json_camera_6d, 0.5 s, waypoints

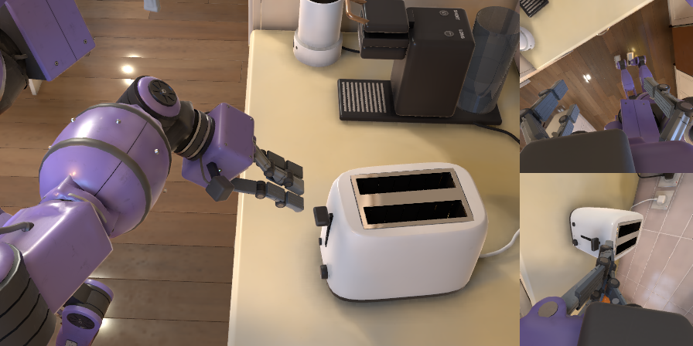R 49 18 942, 77 38 52, 64 -43 -63, 0. L -131 -281 976, -1 66 75, -29 72 -63, 128. Camera 1843, 1 -66 -75
{"right": {"position": [0.049, 0.018, 0.942], "rotation": [0.015, -0.817, 0.577, 0.642, -0.434, -0.632], "gripper": 0.000}, "left": {"position": [-0.131, -0.281, 0.976], "rotation": [0.957, 0.223, -0.184, -0.289, 0.719, -0.632], "gripper": 0.128}}

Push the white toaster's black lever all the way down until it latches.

{"right": {"position": [0.074, 0.025, 0.967], "rotation": [-0.205, -0.737, 0.644, 0.567, -0.626, -0.536], "gripper": 0.000}, "left": {"position": [-0.131, -0.281, 0.975], "rotation": [0.957, 0.223, -0.184, -0.289, 0.719, -0.632], "gripper": 0.128}}
